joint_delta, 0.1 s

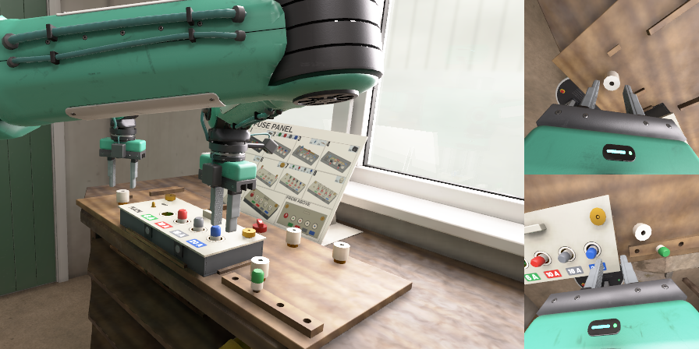R joints 108 51 -113 119 -85 76 -115, 501 -229 894, 0 0 -100, 0 -100 0, 33. L joints 99 51 -109 113 -89 77 -74, 529 246 860, -1 0 -100, 71 -70 -1, 45. Torso joints 557. Base. Camera 40 -778 1145, 69 69 -21, 71 -70 8

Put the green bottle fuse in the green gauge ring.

R517589481512490518426500 L500500500499500500500500 B500500500
